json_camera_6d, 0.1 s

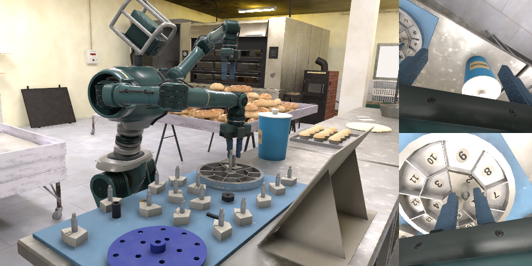R 131 83 1257, -3 97 22, 91 -6 40, 25. L 128 -251 1474, -3 98 21, 36 -18 91, 110. Base. Camera 436, 3 -98 -21
{"right": {"position": [0.131, 0.083, 1.257], "rotation": [-0.407, -0.216, 0.887, 0.913, -0.063, 0.403], "gripper": 0.025}, "left": {"position": [0.128, -0.251, 1.474], "rotation": [-0.931, -0.105, 0.349, 0.363, -0.184, 0.913], "gripper": 0.110}, "base": [0.000, 0.000, 0.000]}

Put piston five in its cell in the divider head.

{"right": {"position": [0.129, 0.043, 1.243], "rotation": [-0.407, -0.220, 0.887, 0.913, -0.055, 0.405], "gripper": 0.040}, "left": {"position": [0.128, -0.251, 1.474], "rotation": [-0.931, -0.105, 0.349, 0.363, -0.184, 0.913], "gripper": 0.110}, "base": [0.000, 0.000, 0.000]}
